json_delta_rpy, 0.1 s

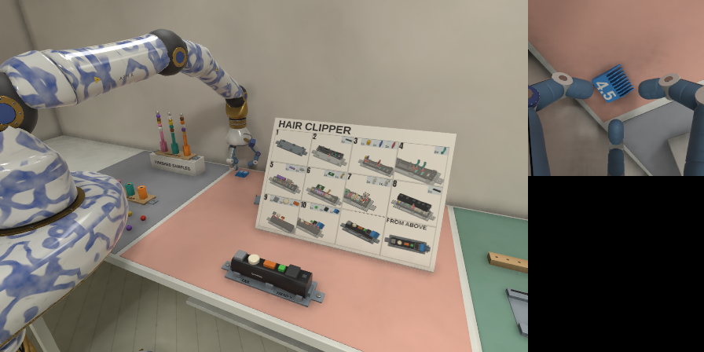R 685 -40 37, 1 0 -100, -49 87 0, 51, tips 0 -33 134, 29 17 134, -29 17 134. Base. Camera -145 -545 467, 81 40 -44, 43 -90 -2

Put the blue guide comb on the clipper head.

{"arm": {"position": {"x": -0.8, "y": -0.6, "z": -7.7}, "rotation": {"roll": 0.2, "pitch": 0.2, "yaw": -0.2}}}
